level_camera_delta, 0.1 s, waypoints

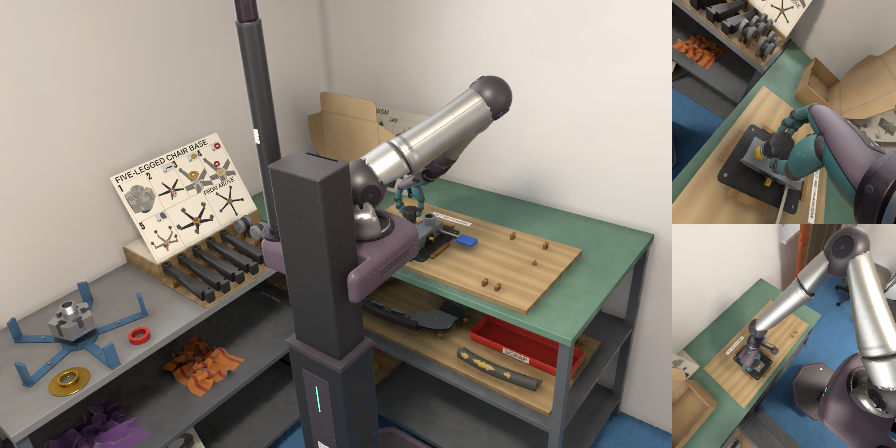R 143 915 1664, 0 100 0, -76 0 65, 42, tips 15 18 124, 24 75 125, 7 75 125, -10 43 56, -22 42 50. Base. Camera 1853, -5 49 87, 100 9 0

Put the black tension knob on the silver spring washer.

R499501500500555500486t503528493i498486497m500486496r500500500l500500500 B500500500
